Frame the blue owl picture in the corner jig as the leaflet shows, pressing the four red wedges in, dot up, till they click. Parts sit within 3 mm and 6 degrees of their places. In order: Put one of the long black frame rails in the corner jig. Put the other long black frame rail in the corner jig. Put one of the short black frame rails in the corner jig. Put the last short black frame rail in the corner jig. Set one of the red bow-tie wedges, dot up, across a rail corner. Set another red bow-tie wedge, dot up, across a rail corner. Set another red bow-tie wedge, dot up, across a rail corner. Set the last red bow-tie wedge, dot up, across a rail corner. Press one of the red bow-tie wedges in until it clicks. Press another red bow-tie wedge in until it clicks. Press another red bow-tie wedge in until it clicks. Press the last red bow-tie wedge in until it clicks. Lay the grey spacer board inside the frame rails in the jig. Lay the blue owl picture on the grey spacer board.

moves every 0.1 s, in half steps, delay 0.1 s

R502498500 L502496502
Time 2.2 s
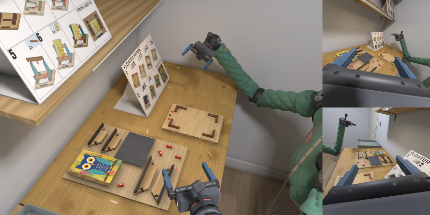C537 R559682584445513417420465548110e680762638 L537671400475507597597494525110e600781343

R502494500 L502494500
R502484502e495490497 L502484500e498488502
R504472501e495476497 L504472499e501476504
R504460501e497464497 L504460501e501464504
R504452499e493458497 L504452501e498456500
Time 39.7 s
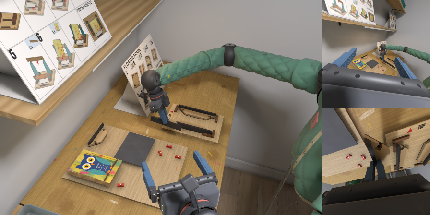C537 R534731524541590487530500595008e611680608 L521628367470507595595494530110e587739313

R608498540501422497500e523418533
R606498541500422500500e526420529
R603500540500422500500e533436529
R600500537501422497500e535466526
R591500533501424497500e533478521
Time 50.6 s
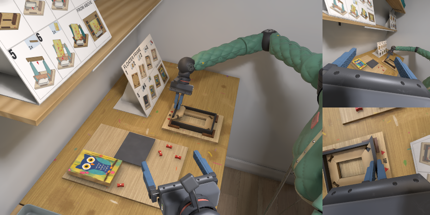C537 R546738560487589457404500529008e667667635 L521628367470507595595494530110e588739313

hold
hold
hold
R502498499
R501498497
hold
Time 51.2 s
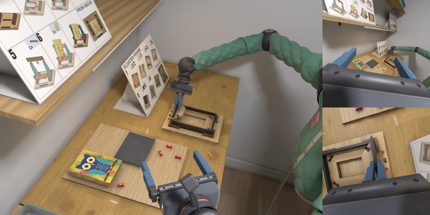C537 R546738560487589457404500529008e667667635 L521628367470507595595494530110e588739313

hold
hold
R501506502
R500516500501500502500
R500522500
R502520499
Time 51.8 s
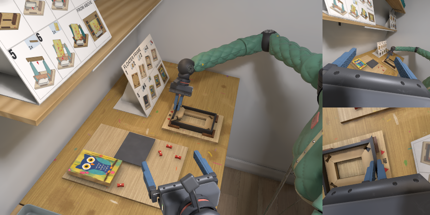C537 R546741560486589457404499529008e667668635 L521628367470507595595494530110e588739313

R503516498
R505512497
R504512500
R503514501500500500516e486504496
R502508499
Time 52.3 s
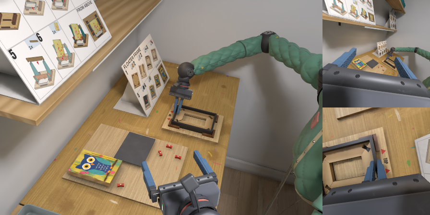C537 R546745560486589457404499529008e667670635 L521628367470507595595494530110e588739313

hold
hold
R502498499
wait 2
R502476499
R501456497500500500517
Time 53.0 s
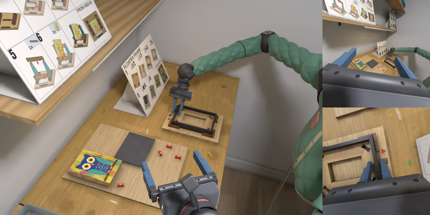C537 R546746559486589457404499529024e666670635 L521628367470507595595494530110e588739313

R500442484504500500500
R499442466508500498518
R491458440516500496500
R487480417521500493500e409492478
R485492405523500492500e394492471
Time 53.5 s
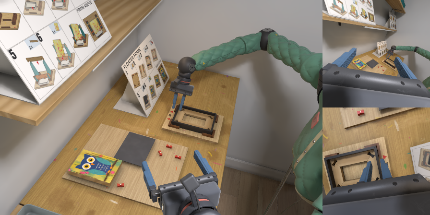C537 R545734552488592462404499529034e661666634 L521628367470507595595494531110e588739313

R486496407524500493500
R489498407524500493500
R490500406524500493500
R489506412523502492500
R488514415521500493500
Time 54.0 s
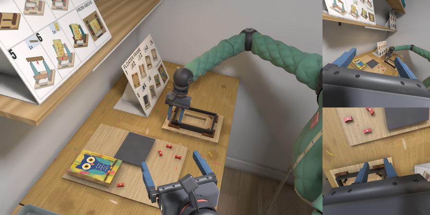C537 R541734528494598483404499529042e634665625 L521628367470507595595494530110e587739313

R489522428518500495500e403504440
R492528442514500497500
R497528458510500497500
R499526470508500498500
R501514486
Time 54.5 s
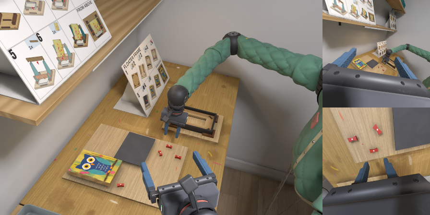C537 R538741510500600498404500529042e613666612 L521628367470507595595494530110e588739313

hold
hold
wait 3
R501498502
R502498503
hold
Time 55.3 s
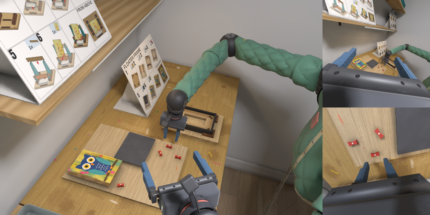C537 R538743508500600500404500529042e610667610 L521628367470507595595494530110e588739313

hold
hold
R502512499500498500493
R502526496
R502530496
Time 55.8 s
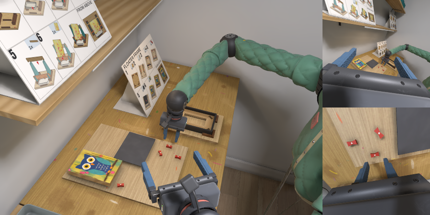C537 R538745508500600500404500529037e610668609 L521628367470507595595494530110e588739313

R502524496
R502520499
R503516501
R503510501
hold
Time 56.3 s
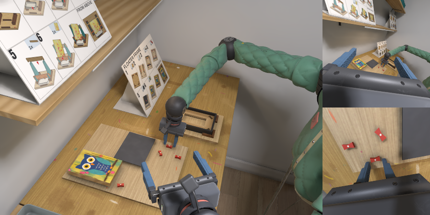C537 R538751507500600500404500528035e610672608 L521628367470507595595494530110e588739313

hold
R503496501500500500465
hold
hold
hold
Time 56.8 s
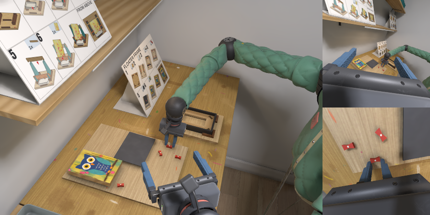C537 R538751507500600500404500528025e610672608 L521628367470507595595494530110e588739313

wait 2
R501476502
R503450505
R507428517501506502500
R514422533500516500500e523464524
R523438561500534500500e544470537
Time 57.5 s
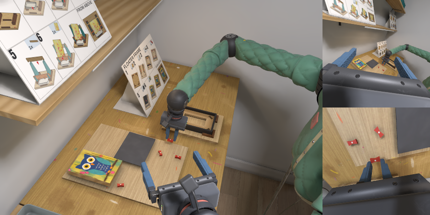C537 R538741509499600500405499531025e611668610 L521628367470507595595494530110e588739313

R534462587500548500500e566482547
R536484599498554501500e580490551
R536492604498556501500
R537500601499558498500
R536506595501556497500
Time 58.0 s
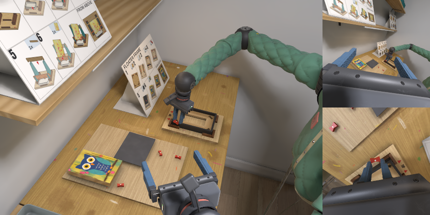C537 R546734532499600500428500570025e630662623 L521628367470507595595494531110e588739313

R530518580502546499500
R519530558501530502500
R509538532500514500500
R500538512
R497522499
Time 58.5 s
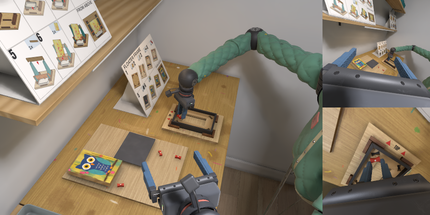C537 R551741548500600500452500588025e646665630 L521628367470507595595494531110e588739313

R500508500501500502500
hold
hold
R499500498
R496504498499502498500
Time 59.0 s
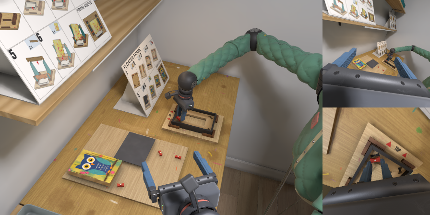C537 R551743548499600500452500588025e646666629 L521628367470507595595494530110e588739313

R498508497
R500510500500500500500
R503510501e487504494
R503510501e487504494
Re491502496
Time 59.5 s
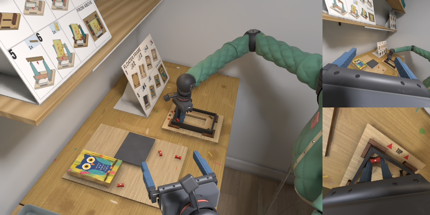C537 R550746547500600500452500588025e644667629 L521628367470507595595494530110e588739313

hold
hold
hold
R502496499
R502490499
R503488501
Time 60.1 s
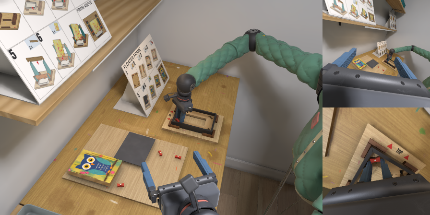C537 R550746547500600500452500588025e644666629 L521628367470507595595494530110e588739313

R503492501
hold
hold
R501500502
R503504501
R503508501
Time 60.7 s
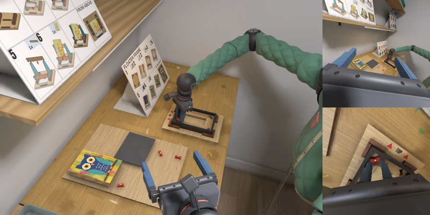C537 R550745547500600500452500588025e644666629 L521628367470507595595494530110e588739313

R502510499
hold
R503500501
hold
hold
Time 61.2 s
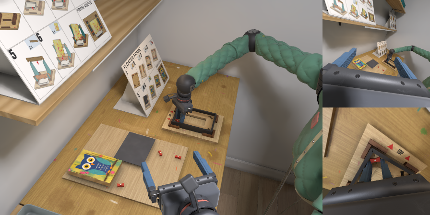C537 R550747547500600500452500588025e644667628 L521628367470507595595494530110e588739313

R501498502500500500510
R501498502500500500503
hold
hold
hold
hold
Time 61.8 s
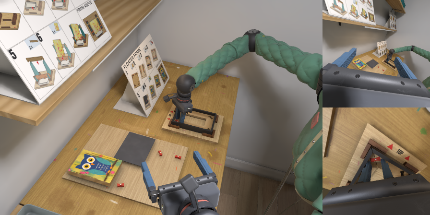C537 R550747547500600500452500588028e644667628 L521628367470507595595494530110e588739313

hold
R505482501
R507464500500498500512
R508446491500494500500
R510444473500488500514
R504456442500476500500
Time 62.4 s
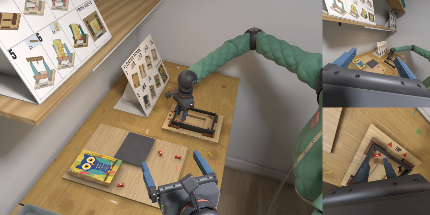C537 R551739546500600500450500587042e644665629 L521628367470507595595494530110e588739313

R497470414500466500500e431492473
R493482398500460500500
R492490397500458500500
R494496397500458500500
R496500401500458500500e416508449
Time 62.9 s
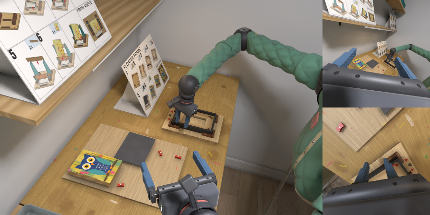C537 R549734522500600500425500566042e629663622 L520628367470507595595494530110e588739313

R497506403500458500500e416506447
R495512404498458501500
R496522417498466501500
R497528435500476500500
R499530454500484500500
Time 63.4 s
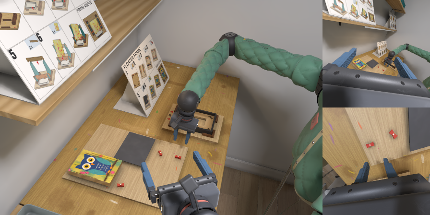C537 R548738498500600500407500536042e609666609 L521628366470507595595494530110e587739313

R501526469498488501500
R501514486
hold
R503498501500500500500
R503498501
R502500499500498500493
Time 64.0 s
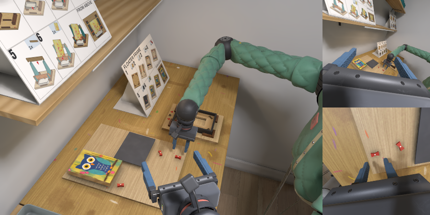C537 R547743492500600500404500529042e604670604 L521628367470507595595494530110e587739313

R502512499
R502524499
R502528499
R502524499
R502520499
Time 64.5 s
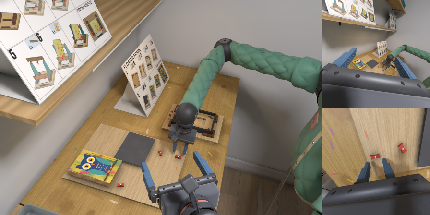C537 R547747492500600500404500528035e603672603 L521628367470507595595494530110e587739313

R503518501
R503510501
hold
hold
R501496502500498500465
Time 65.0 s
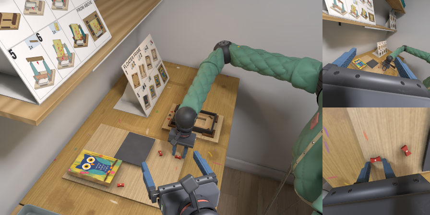C537 R547751491500600500404500528035e603674602 L521628367470507595595494530110e587739313

hold
hold
hold
hold
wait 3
R503474501
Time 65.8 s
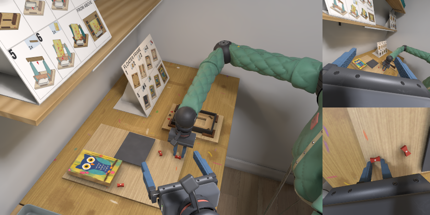C537 R547751491500600500404500527025e603674602 L521628367470507595595494530110e587739313

R505448504e497472502
R515428519500494500500
R531424538500484500500
R546440561500472500500
R558464582500462500500
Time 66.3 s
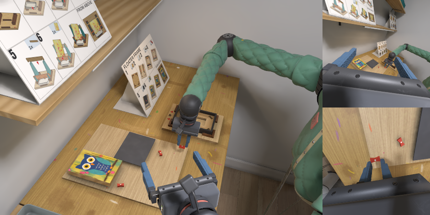C537 R551737497500600500402500520025e607667607 L521628367470507595595494530110e588739313

R564484592499458498500
R565492597499456498500e599480563
R560496597500456500500e603480559
R556498597502456499500e604486553
R557502596502456499500e605488546
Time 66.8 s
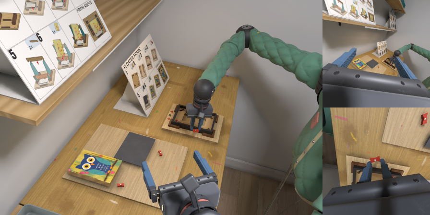C537 R567734521500600500402499481025e632660624 L521628367470507595595494531110e588739313

R556508586500460500500e601490539
R557518567500468500500
R554526545502476499500
R537536520502488499500
R521538504500496500500
